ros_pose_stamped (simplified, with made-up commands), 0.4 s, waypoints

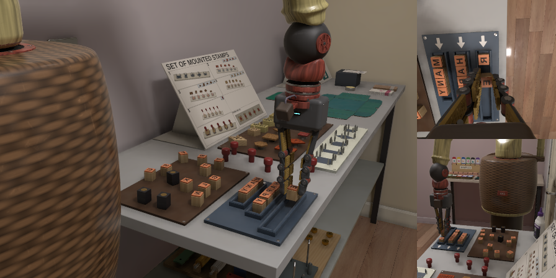R 535 -226 54, -1 0 -100, 4 -100 0, 19. Camera -181 -488 395, 79 52 -32, 55 -84 1
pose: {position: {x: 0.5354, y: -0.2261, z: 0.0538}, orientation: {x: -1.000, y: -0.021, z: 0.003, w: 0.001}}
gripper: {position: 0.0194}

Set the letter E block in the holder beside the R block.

pose: {position: {x: 0.5349, y: -0.2240, z: 0.0510}, orientation: {x: -1.000, y: -0.020, z: 0.002, w: 0.000}}
gripper: {position: 0.0116}
